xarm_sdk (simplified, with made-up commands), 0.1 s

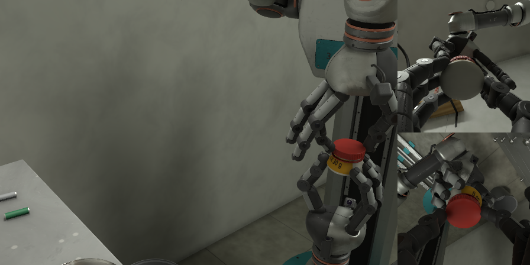R 541 38 280, -7 -3 -100, 50 -87 -1, 40, tips 0 -30 145, 23 79 144, 0 28 146, -23 79 144. L 540 35 237, 0 0 100, 0 -100 0, 44, tips 0 30 145, 23 -25 146, 0 -32 146, -23 -20 145. Base. Camera 1161 134 579, -79 -44 -43, -48 88 -1
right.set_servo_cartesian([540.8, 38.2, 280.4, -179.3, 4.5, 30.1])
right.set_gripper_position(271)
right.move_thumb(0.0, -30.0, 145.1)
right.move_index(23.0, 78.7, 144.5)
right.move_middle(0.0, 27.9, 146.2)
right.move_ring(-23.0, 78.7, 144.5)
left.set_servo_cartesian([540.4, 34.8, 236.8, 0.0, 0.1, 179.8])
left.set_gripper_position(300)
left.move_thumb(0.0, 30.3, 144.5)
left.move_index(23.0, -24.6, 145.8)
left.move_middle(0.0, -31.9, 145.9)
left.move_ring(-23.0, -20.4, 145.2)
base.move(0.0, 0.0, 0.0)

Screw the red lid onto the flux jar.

right.set_servo_cartesian([540.9, 38.0, 279.4, -180.0, 4.4, 22.4])
right.set_gripper_position(172)
right.move_thumb(0.0, -22.7, 142.7)
right.move_index(23.0, 79.1, 144.5)
right.move_middle(0.0, 16.0, 143.4)
right.move_ring(-23.0, 79.1, 144.5)
left.set_servo_cartesian([540.6, 35.2, 237.4, 0.1, 0.1, 179.9])
left.set_gripper_position(201)
left.move_thumb(0.0, -0.6, 133.5)
left.move_index(23.0, -9.4, 141.1)
left.move_middle(0.0, -5.9, 137.6)
left.move_ring(-23.0, -11.6, 142.5)
